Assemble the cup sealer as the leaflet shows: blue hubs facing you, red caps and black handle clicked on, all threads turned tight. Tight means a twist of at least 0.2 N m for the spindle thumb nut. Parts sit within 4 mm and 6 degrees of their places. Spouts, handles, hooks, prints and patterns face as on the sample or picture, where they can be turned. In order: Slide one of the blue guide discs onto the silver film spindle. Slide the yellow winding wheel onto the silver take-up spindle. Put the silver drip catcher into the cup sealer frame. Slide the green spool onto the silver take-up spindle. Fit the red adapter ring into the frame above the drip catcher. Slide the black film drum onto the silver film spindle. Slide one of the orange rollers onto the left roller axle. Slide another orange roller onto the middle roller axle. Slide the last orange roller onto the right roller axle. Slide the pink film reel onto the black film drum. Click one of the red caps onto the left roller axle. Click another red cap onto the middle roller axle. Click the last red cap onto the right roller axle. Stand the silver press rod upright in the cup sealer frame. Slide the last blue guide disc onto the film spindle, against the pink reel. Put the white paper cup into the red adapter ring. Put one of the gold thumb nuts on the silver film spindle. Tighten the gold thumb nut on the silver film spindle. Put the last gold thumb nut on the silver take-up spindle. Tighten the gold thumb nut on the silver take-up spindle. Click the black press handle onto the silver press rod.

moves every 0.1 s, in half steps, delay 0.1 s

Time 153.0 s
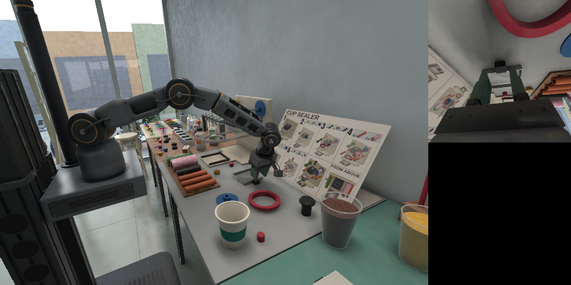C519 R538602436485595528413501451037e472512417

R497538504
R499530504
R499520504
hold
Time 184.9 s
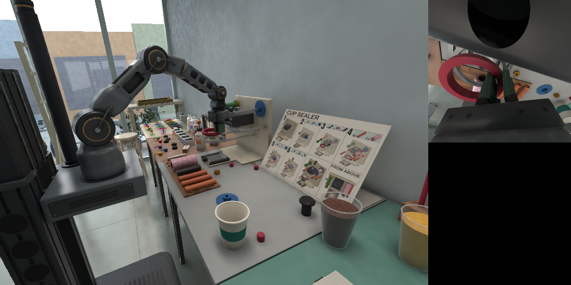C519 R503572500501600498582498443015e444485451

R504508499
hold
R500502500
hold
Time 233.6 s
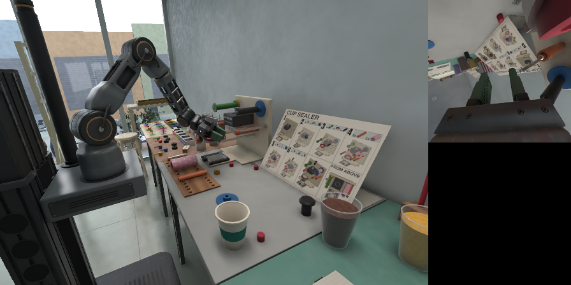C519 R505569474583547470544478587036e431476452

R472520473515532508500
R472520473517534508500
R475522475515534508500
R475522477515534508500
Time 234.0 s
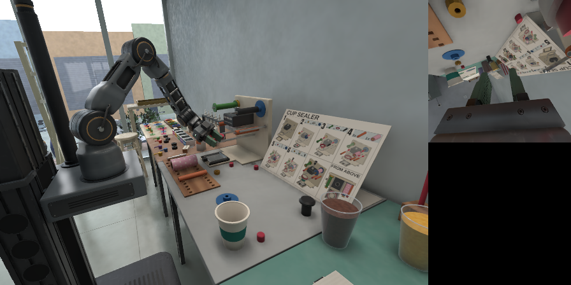C519 R499574468571556457566471570036e432476452

R473522479515534506500
R473520479515534506500
R473520481515532506500
R474520483515534506500
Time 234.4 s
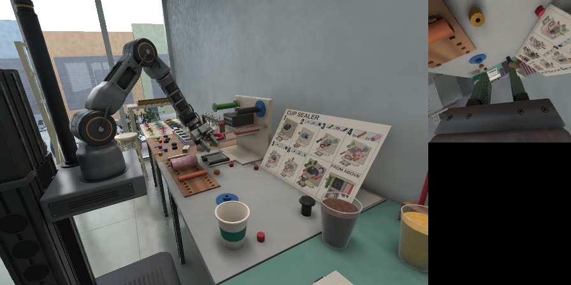C519 R493579463555565448582468547036e433477452

R474520485515534506500
R476520487515534506500
R476518487515534506500
R476516489515534504500
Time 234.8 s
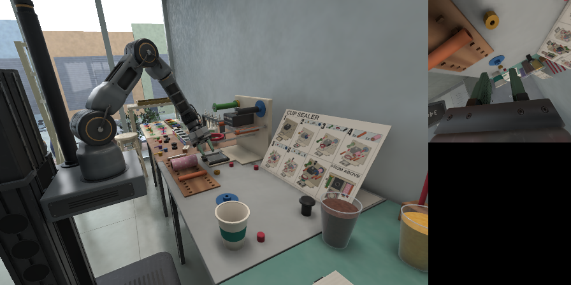C519 R488583460540573444592468524036e434477452

R477516491515534504500
R477516491513534506500
R477516493513534506500
R477514493515534506500
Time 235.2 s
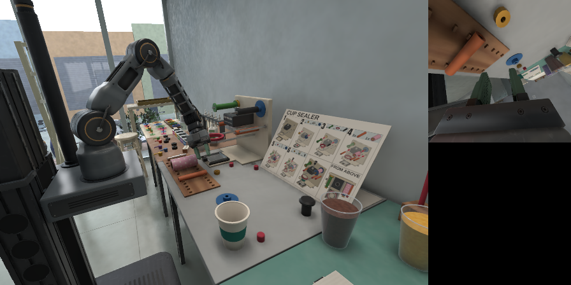C519 R482587458520581444595471492036e436478450

R479512495515536504500
R479510495513536504500
R479512497513534506500
R481510496513534506500
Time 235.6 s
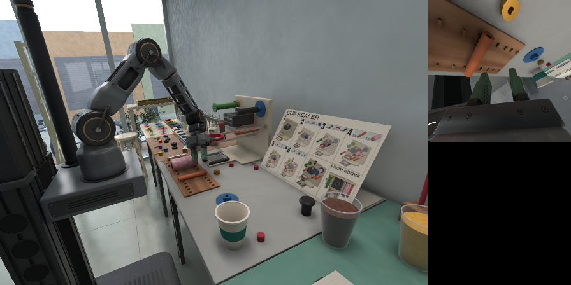C519 R477590456503587450590477464036e438477447

R483508496513534504500
R484508498513536504500
R484508500513536504500
R486510502513534504500
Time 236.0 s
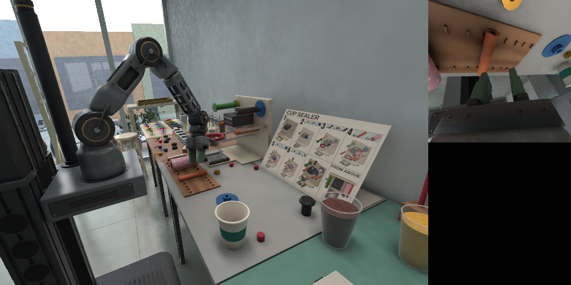C519 R473592456487591461578485439036e440477444

R488510502513534504500
R488510502511536505500
R490510503511534505500
R492512503510530503500
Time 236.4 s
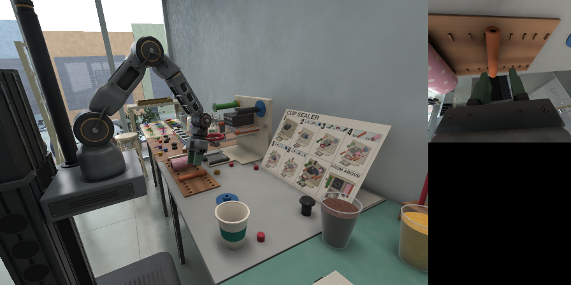C519 R471594456475593474559493420036e443477442

R494514501508524501500
R496516501506518501500
R498518500504512501500
R498516500502506502500
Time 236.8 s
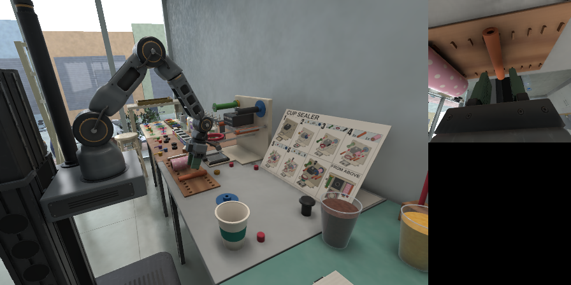C519 R469597456471594484545499411036e445479440

hold
R500502500
hold
hold
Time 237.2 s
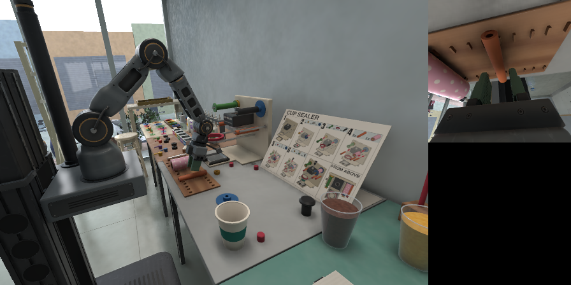C519 R469599457470594485544500410036e446480441

hold
R502510502
R502522504
R500532502
R496538501
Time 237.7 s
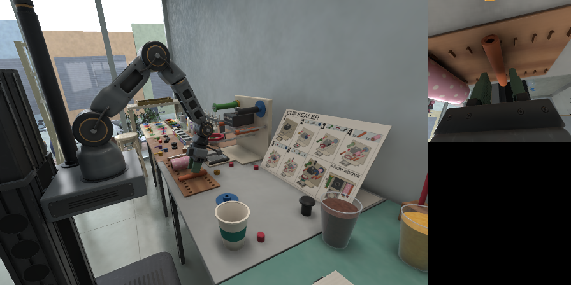C519 R469603457470594485544500410036e448483442

R496532499
R498520498
hold
hold
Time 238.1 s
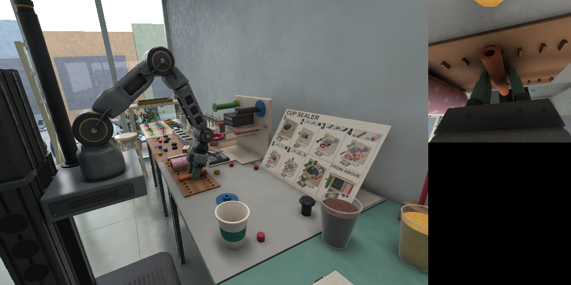C519 R469608457470594485544500410036e450486444

R500500500500500500477
hold
hold
hold
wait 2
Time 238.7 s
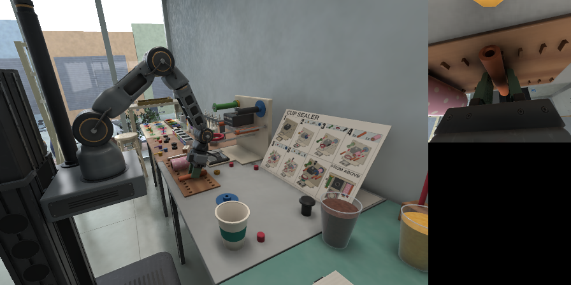C519 R469608457470594485544500410023e450486444

hold
hold
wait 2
R500488500
R500474500
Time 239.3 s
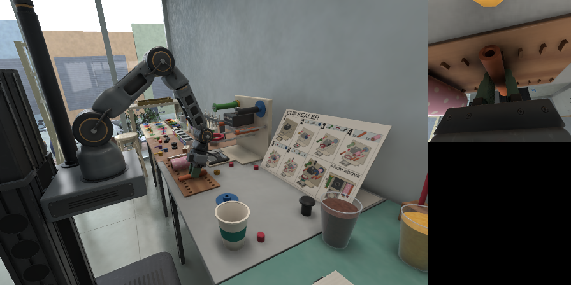C519 R469608457470594485544500410023e450486444

R500464500498506500500
R500460500498514500500
R500466500498524502500
R500476502498534502500
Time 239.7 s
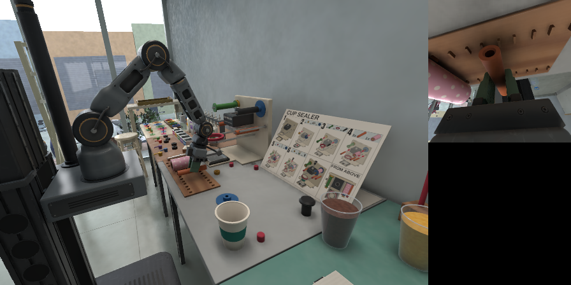C519 R469600457468594487534499406023e446480440

R502484502498536502500
R502488502498536502500
R502490504497538504500
R502492504497538504500
